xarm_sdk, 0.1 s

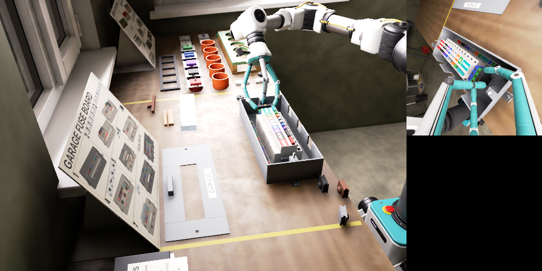R 567 -144 74, -1 68 -73, 1 -73 -68, 49, tips 0 25 182, 31 16 200, -30 15 200. Base. Camera 856 874 666, -6 -83 -56, -99 12 -6
arm.set_servo_cartesian([567.1, -144.0, 73.7, -137.1, -0.1, 0.6])
arm.set_gripper_position(240)
arm.move_thumb(0.0, 25.4, 182.4)
arm.move_index(30.6, 15.8, 200.2)
arm.move_middle(-29.7, 15.5, 200.1)
base.move(0.0, 0.0, 0.0)

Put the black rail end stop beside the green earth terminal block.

arm.set_servo_cartesian([566.7, -142.4, 63.5, -137.1, -0.1, 0.5])
arm.set_gripper_position(167)
arm.move_thumb(0.0, 25.7, 182.0)
arm.move_index(18.7, 13.4, 198.2)
arm.move_middle(-17.9, 13.2, 198.1)
base.move(0.0, -0.1, 0.0)
